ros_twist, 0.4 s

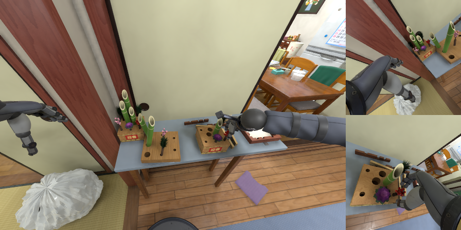R 504 -296 143, 0 0 -100, 92 -38 -1, 42, tips 15 18 125, 24 75 125, 6 75 125, -10 40 64, -22 40 57. L 377 360 331, 0 0 -100, -100 0 0, 96, tips 15 12 123, 21 -106 124, 4 -106 125, -13 -107 122, -28 -104 102. Camera 143 10 601, 74 -4 -67, -5 -100 1

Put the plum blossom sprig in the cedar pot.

right_twist: {linear: {x: 0.007, y: 0.044, z: 0.135}, angular: {x: 0.02, y: -0.01, z: 0.17}}
right_gripper: {position: 0.042}
right_thumb: {thumb_x: 0.000, thumb_y: 0.000, thumb_z: 0.000}
right_index: {index_x: 0.000, index_y: 0.000, index_z: 0.000}
right_middle: {middle_x: 0.000, middle_y: 0.000, middle_z: 0.000}
right_ring: {ring_x: 0.000, ring_y: 0.000, ring_z: 0.004}
right_little: {little_x: 0.002, little_y: 0.000, little_z: 0.005}
left_twist: {linear: {x: 0.000, y: 0.000, z: 0.000}, angular: {x: 0.00, y: 0.00, z: 0.00}}
left_gripper: {position: 0.096}
left_thumb: {thumb_x: 0.000, thumb_y: 0.000, thumb_z: 0.000}
left_index: {index_x: 0.000, index_y: 0.000, index_z: 0.000}
left_middle: {middle_x: 0.000, middle_y: 0.000, middle_z: 0.000}
left_ring: {ring_x: 0.000, ring_y: 0.000, ring_z: 0.000}
left_little: {little_x: 0.000, little_y: 0.000, little_z: 0.000}
